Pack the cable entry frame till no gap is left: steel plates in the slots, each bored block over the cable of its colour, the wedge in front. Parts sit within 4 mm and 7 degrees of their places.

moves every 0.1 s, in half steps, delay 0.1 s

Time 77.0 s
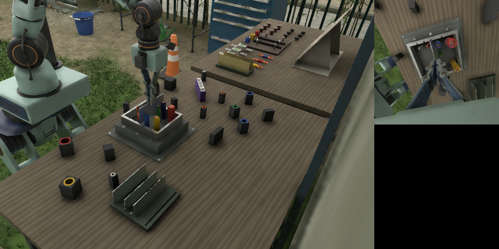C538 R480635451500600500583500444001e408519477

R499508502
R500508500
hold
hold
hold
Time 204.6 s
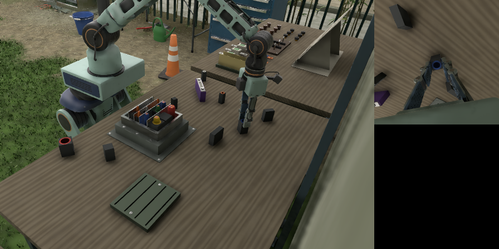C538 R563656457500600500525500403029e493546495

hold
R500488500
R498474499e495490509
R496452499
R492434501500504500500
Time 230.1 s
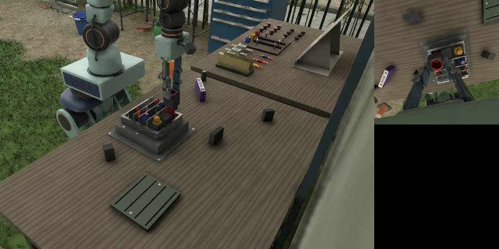C538 R497625452500600500444500417038e441515509

R500508500
R502510501
R500510500
R500510500
R500510500
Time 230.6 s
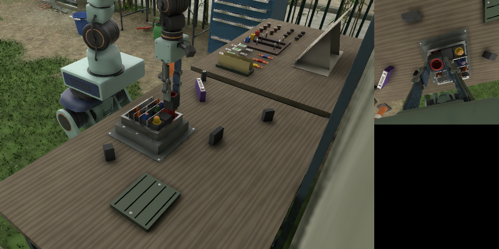C538 R497627452500600500444500417038e443516508

R500510500
R500510500
R500510500
R500510500
R500510500
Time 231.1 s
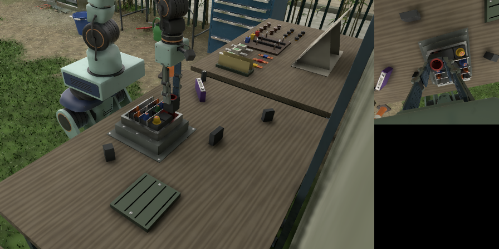C538 R497630452500600500444500417038e444516508

R500510500
R500510500
R500510500e513502503
R500512500e513502503
R500512500
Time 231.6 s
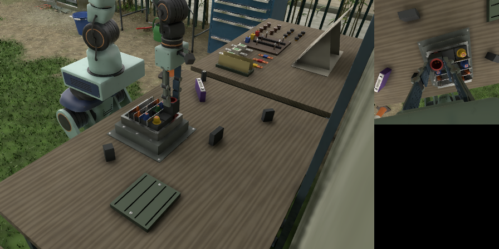C538 R497633452500600500444500417038e447516508

R500510500
R500510500
R500510500
R500510500
R500510500
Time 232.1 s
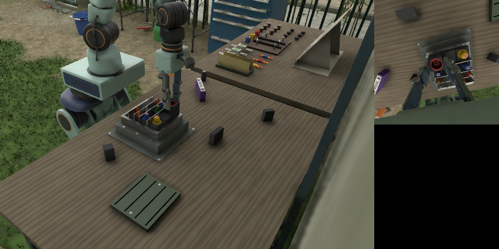C538 R497636452500600500444500417038e448517507

R500510500
R500510500
R500510500
R500510500
R500508500
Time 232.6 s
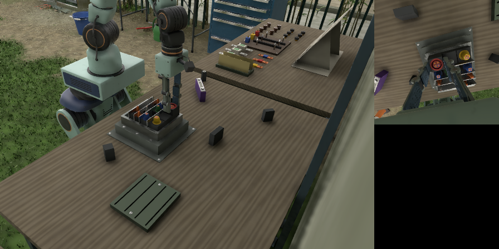C538 R497639452500600500444500417038e450517507

R500508500
R500506500500500500510
R500502500500500500507
hold
hold
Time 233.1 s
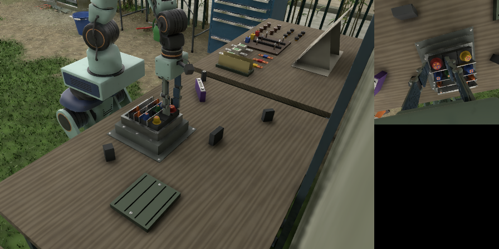C538 R497641452500600500444500417046e451518507

hold
hold
hold
R500488500
R500476500
